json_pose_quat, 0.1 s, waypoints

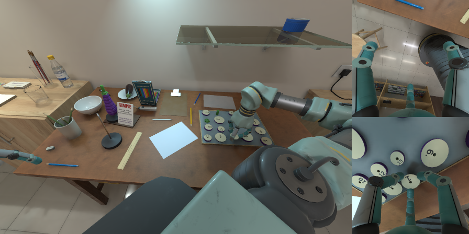R 202 -548 40, 0 0 -100, -93 37 0, 37, tips 0 -24 146, 22 12 146, -26 15 146. L 479 199 211, 0 0 -100, 0 -100 0, 142, tips 0 82 147, 71 -41 147, -71 -41 147. Base. Head -41 43. Camera 86 -56 548, 55 -48 -68, -66 -75 0
{"right": {"position": [0.202, -0.548, 0.040], "rotation": [0.001, 0.559, -0.829, 0.001], "gripper": 0.037, "thumb": [0.000, -0.024, 0.146], "index": [0.022, 0.012, 0.146], "middle": [-0.026, 0.015, 0.146]}, "left": {"position": [0.479, 0.199, 0.211], "rotation": [0.001, -1.000, 0.000, 0.001], "gripper": 0.142, "thumb": [0.000, 0.082, 0.147], "index": [0.071, -0.041, 0.147], "middle": [-0.071, -0.041, 0.147]}, "base": [0.000, 0.000, 0.000], "head": [-0.719, 0.751]}

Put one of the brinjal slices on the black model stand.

{"right": {"position": [0.212, -0.534, 0.076], "rotation": [-0.002, 0.556, -0.831, 0.002], "gripper": 0.022, "thumb": [0.000, -0.019, 0.144], "index": [0.014, 0.008, 0.143], "middle": [-0.016, 0.010, 0.143]}, "left": {"rotation": [0.000, -1.000, 0.000, 0.000]}, "base": [0.000, 0.000, 0.001], "head": [-0.714, 0.751]}
